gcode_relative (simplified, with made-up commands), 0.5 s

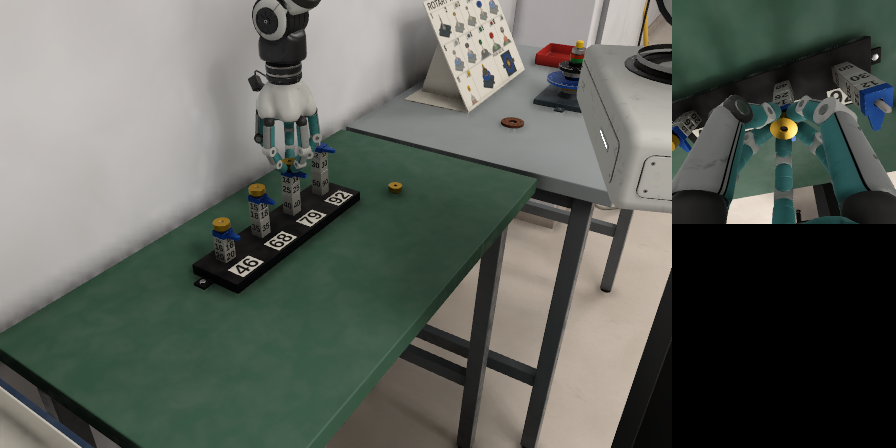R 604 -194 125, 0 1 -100, -100 7 0, 22, tips 0 -19 147, 17 -6 146, 11 15 146, -12 15 147, -18 -5 146. Base. Camera 295 741 599, 20 -83 -53, -97 -22 -2

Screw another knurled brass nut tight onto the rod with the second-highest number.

G91 G1 X-0.2 Y-0.9 Z0.2 A-0.5 B0.0 C6.9 S24.4
M100 (thumb) 0.0 -14.3 7.2
M100 (index) 18.1 -6.6 10.3
M100 (middle) 11.8 13.8 10.2
M100 (ring) -12.7 17.2 10.6
M100 (little) -19.2 -4.3 10.1
